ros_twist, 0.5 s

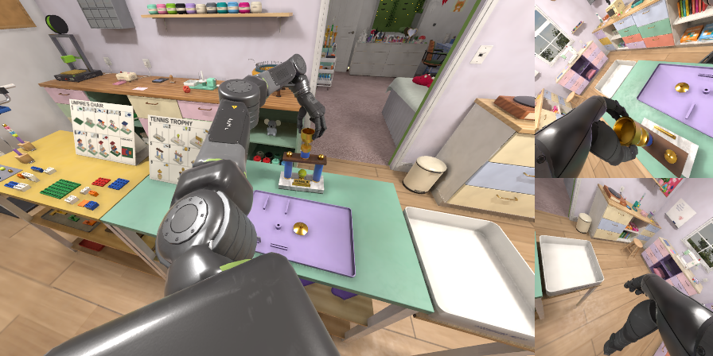R 458 -210 380, 0 0 -100, 100 0 0, 96, tips 15 -12 123, 21 106 124, 4 106 125, -13 107 122, -28 104 102. L 431 591 262, -1 1 -100, -40 92 1, 50, tips 16 -14 125, 25 -79 126, 6 -79 126, -10 -42 56, -22 -42 51. Base. Head 66 42. Camera 34 77 614, 29 67 -68, 91 -41 -1

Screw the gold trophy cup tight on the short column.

right_twist: {linear: {x: -0.002, y: 0.001, z: 0.001}, angular: {x: 0.00, y: 0.00, z: 0.00}}
right_gripper: {position: 0.096}
right_thumb: {thumb_x: 0.000, thumb_y: 0.000, thumb_z: 0.000}
right_index: {index_x: 0.000, index_y: 0.000, index_z: 0.000}
right_middle: {middle_x: 0.000, middle_y: 0.000, middle_z: 0.000}
right_ring: {ring_x: 0.000, ring_y: 0.000, ring_z: 0.000}
right_little: {little_x: 0.000, little_y: 0.000, little_z: 0.000}
left_twist: {linear: {x: -0.002, y: -0.002, z: -0.001}, angular: {x: 0.00, y: -0.01, z: 1.69}}
left_gripper: {position: 0.059}
left_thumb: {thumb_x: 0.000, thumb_y: 0.009, thumb_z: 0.000}
left_index: {index_x: -0.001, index_y: -0.011, index_z: 0.000}
left_middle: {middle_x: 0.000, middle_y: -0.010, middle_z: 0.000}
left_ring: {ring_x: 0.000, ring_y: 0.003, ring_z: 0.008}
left_little: {little_x: 0.001, little_y: 0.003, little_z: 0.008}
cmd_vel: {linear: {x: 0.000, y: 0.000}, angular: {z: 0.000}}
head: {pan: 0.00, tilt: 0.00}
